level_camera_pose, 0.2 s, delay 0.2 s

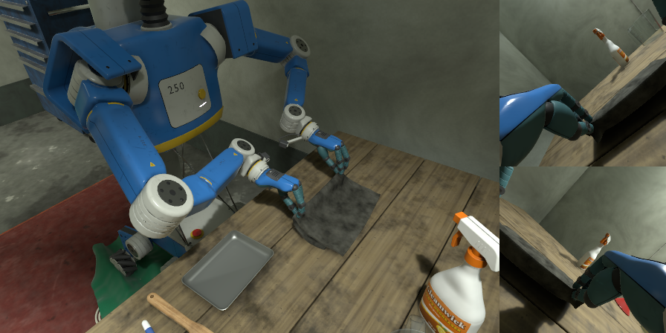R 94 619 648, 39 87 -31, 67 -50 -55, 0, tips 15 35 125, 22 50 125, 4 48 125. L 240 620 823, 39 86 -32, -67 50 55, 0, tips 15 -35 125, 22 -51 126, 4 -45 125. Base. Camera 685, -4 58 81, 100 6 0
R524655412539587469567450445000t500500500i500500500m500500500 L560655456539586468433550555000t500500500i500500500m500500500 B500500500

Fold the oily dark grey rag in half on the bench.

R517664417539587469567450445000t506542477i495472484m501486492 L553664461539586468433550555000t506458477i496528485m502512492
